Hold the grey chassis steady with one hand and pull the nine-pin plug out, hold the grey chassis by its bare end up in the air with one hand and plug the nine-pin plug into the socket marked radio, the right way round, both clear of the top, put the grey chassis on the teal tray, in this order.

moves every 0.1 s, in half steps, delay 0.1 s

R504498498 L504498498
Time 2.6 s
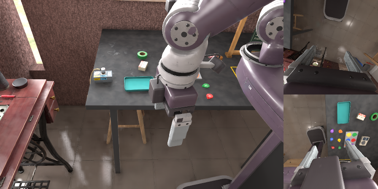C543 R538586415501600500479500598094e579479391 L522592320501600500522500402094e573491303

R504502498 L504502498
R501512497e500514500 L502512499e500514500
R501526497e502530499 L502528499e502530499
R504538498e502540499 L503540497e500540500
R504548498e494544502 L503548497e496544502
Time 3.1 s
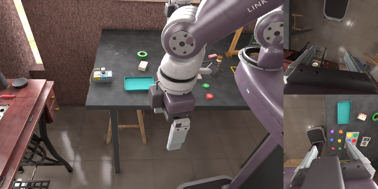C543 R538592415501600500479500598094e579485391 L522598320501600500522500402094e573497303

R504548498e494542502 L502546499e496544502
R504542498e498540501 L502540499e500542500
R502538499e500540500 L502540499e500540500
R501538497e500540500 L504540498e500540500
R501536497e502540499 L504538498e502540499
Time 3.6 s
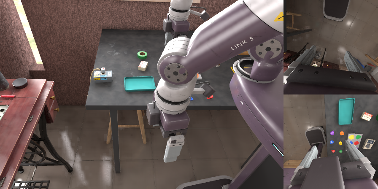C543 R538604415501600500479500598094e578494392 L522610320501600500522500402094e572506303

R504538498e502542499 L501538497e502540499
R504538498e502542499 L501538497e500540500
R502536499e502540499 L504538498e500540500
R502536499e502540499 L504538498e502540499
R504532498e506538498 L502532499e504538498
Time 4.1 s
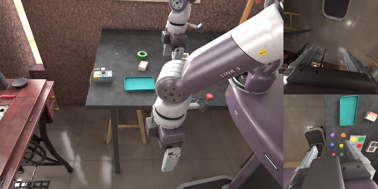C543 R537615415501600500479500598094e578506392 L522621320501600500522500402094e572518303

R503520497e508530494 L502518499e506528498
hold
hold
hold
hold
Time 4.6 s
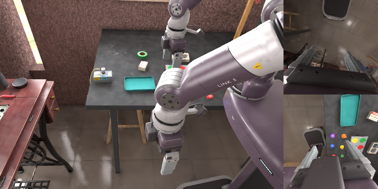C543 R538619415501600500479500598094e580512391 L522624320501600500522500402094e573523303

hold
R490502507499500503482
R471506514499500507500
R444514528498502512500
R421522540499504513500
R409524547498502516500
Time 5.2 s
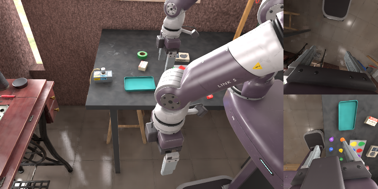C543 R528621420495600499480500598076e571516397 L523625320501600500522500402094e573523303

R406524549497502519500
R405524547498504520500
R405524547498504520500
R406524549498502520500
R405526547500502520500
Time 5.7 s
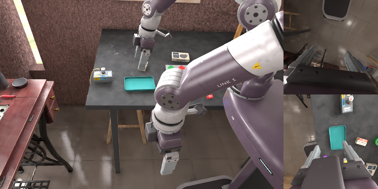C543 R502629434480598496483501599076e555528409 L522625320501600500522500402094e573523303

R404530545500504520500
R406532544498504520500
R409538541497502519500
R413542537499502518500
R428546526499502513500
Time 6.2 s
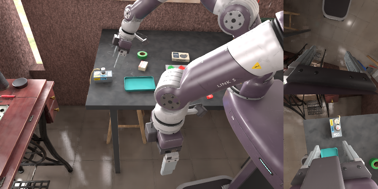C543 R478638445466594494485501599076e544543417 L522625320501600500522500402094e573523303

R446544516500502511500
R466534506
R485520500
R497508497
hold
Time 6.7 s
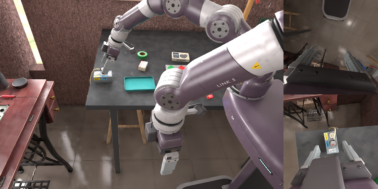C543 R465649450460592494486500599076e537558421 L522625320501600500522500402094e574523303

R502498499
hold
R502500499
R497506497
R492516497
R486528497500502500500
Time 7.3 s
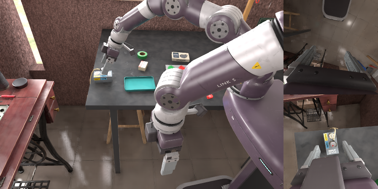C543 R464650450460591494486500599076e536560421 L522625320501600500522500402094e573523303

R481536497
R481536497
R485534495
R491524495
R497512497
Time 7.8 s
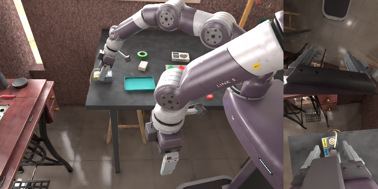C543 R459660449460592494487500599076e533571421 L522625320501600500522500402094e574523303

R499504498
hold
hold
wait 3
R504494498
R506492498
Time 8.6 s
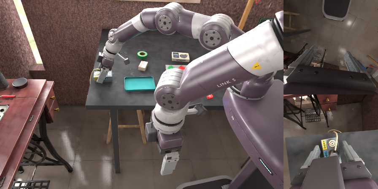C543 R458662449460591494487500599076e532573421 L522625320501600500522500402094e573523303

hold
hold
hold
R502498499500500500460
R502498499500500500460
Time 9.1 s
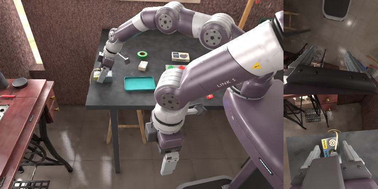C543 R459661449460591494487500599076e532572421 L522625320501600500522500402094e573523303

R502498499500500500460
R501496497501500502490
R501496497501500502490
R504498498500500500490
R504498498
hold
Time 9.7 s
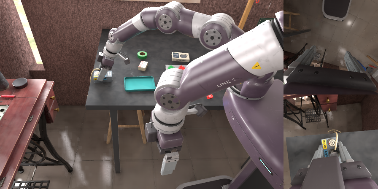C543 R459662449460591494487500599049e532572421 L522625320501600500522500402094e573523303

hold
R502490499 L504502514502508506460
R502484499 L501504534505518511460
R502472499 L502506560506530519476
R506464498 L501508584508542525500
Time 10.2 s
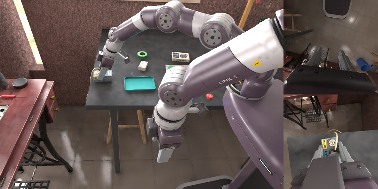C543 R459660449460591494487500599049e532571421 L522626325495600502512503401054e574523304

R510456498500502500500 L502510597511548530500
R514458498500504500500 L502510601512550534500
R521462498500506500500 L500510602511552537500
R527468497498508501500 L500510598511550537500
R529470496499510503500 L502510597512548538500
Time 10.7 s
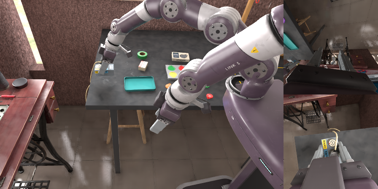C543 R462650449459591496491500600049e535561419 L522629352471594518465507407052e579524314

R533472497499512503500 L500508593513548540500
R536476498498512501500 L500508591513548540500
R538478497498512501500 L502508591512546543500
R538480497498514501500 L504508585511544545500
R538482497498514501500 L501508580511542547500
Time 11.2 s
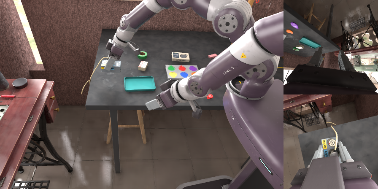C543 R471644448456590500502501600049e541550418 L521632377452576544428494431052e579530324

R540484496498514501500 L501508574508538549500
R540484496499514503500 L499506570505536552500
R540486496499514503500 L499504565504532555500
R540488496498514501500 L500506561500528556500
R540488496498514501500 L499504559498526557500
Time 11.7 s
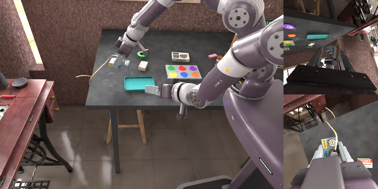C543 R482640447455589505517503598049e549540415 L520635399440545567421454460052e576547337

R540486498498514501500 L497504555496524558500
R540486498498512501500 L498504551495522559500
R542488495501514502500 L498504551495522559500
R542488495499514503500 L497504549492524558500
R540488496498514501500 L497502545490524559500
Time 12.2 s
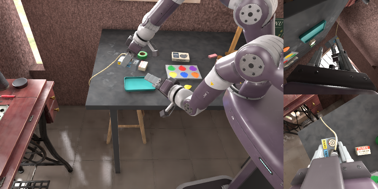C543 R493637447454588510530505595049e556534412 L518636415440516579450416479052e573565345

R540488496498514501500 L496502543489524557500
R540488498499514503500e523484492 L496502543489524555500
R536490498499512503500 L495500539488526553500
R529492496500510500500 L494500531489526546500
R520494496500506500500 L494500522490522537500
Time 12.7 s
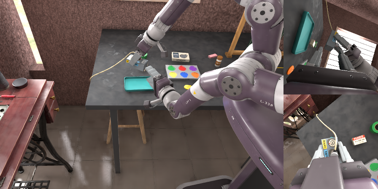C543 R501635446454587515541506591049e562531410 L517637426455500589490401495052e569578346

R512494497 L495500515490516528500
R508496499500502500500 L498498510493512518500
L501498506496508510500
L501498502498504505500
hold
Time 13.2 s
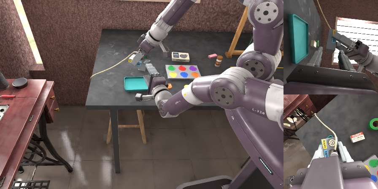C543 R503635446454587516543506590049e564530409 L516637430467498594509400501052e565584344

hold
L502498499
hold
hold
hold
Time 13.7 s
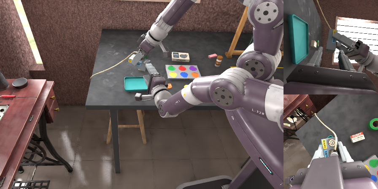C543 R503635446454587516543506590049e564530409 L515637430467499594509400502052e565584344

hold
L503496497
L505494496
hold
hold
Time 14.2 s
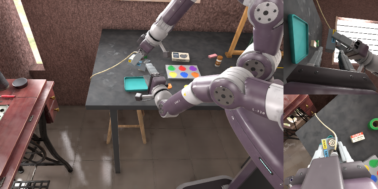C543 R503635446454587516543506590049e564530409 L516637430467499594509400502052e565584344

hold
hold
L500498504500498500493
L498498512
L494500518
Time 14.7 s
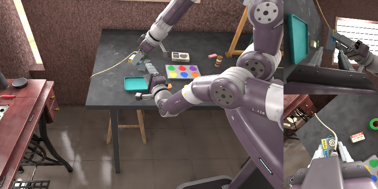C543 R503635446454587516543506590049e564530409 L515637431466499594509400502045e565584344

L492498523
L493498525
L493498525498498501500
L493498525
L494496522
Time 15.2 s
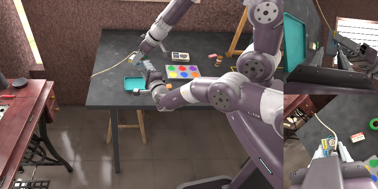C543 R503635446454587516543506590049e564530409 L512637439466499594509400503045e566590346

L497498514
L499498507
L500496504
hold
hold
